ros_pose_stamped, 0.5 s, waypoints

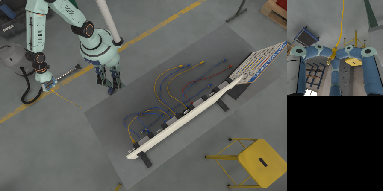R 473 -65 1096, 41 -6 -91, 13 99 -1, 10, tips 0 -16 132, 9 5 130, -11 7 133. Base. Camera 701 759 2083, -32 -18 -93, -29 95 -8
pose: {position: {x: 0.4735, y: -0.0648, z: 1.0963}, orientation: {x: 0.065, y: 0.975, z: -0.017, w: 0.211}}
gripper: {position: 0.0097}
thumb: {thumb_x: 0.0000, thumb_y: -0.0155, thumb_z: 0.1324}
index: {index_x: 0.0087, index_y: 0.0052, index_z: 0.1300}
middle: {middle_x: -0.0107, middle_y: 0.0071, middle_z: 0.1329}
base: {forward: 0.0000, left: 0.0000, turn_left: 0.000}

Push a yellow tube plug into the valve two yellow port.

pose: {position: {x: 0.4715, y: -0.0653, z: 1.0963}, orientation: {x: 0.065, y: 0.976, z: -0.017, w: 0.206}}
gripper: {position: 0.0000}
thumb: {thumb_x: 0.0000, thumb_y: -0.0127, thumb_z: 0.1311}
index: {index_x: 0.0084, index_y: 0.0052, index_z: 0.1298}
middle: {middle_x: -0.0076, middle_y: 0.0014, middle_z: 0.1297}
base: {forward: -0.0003, left: 0.0000, turn_left: 0.000}
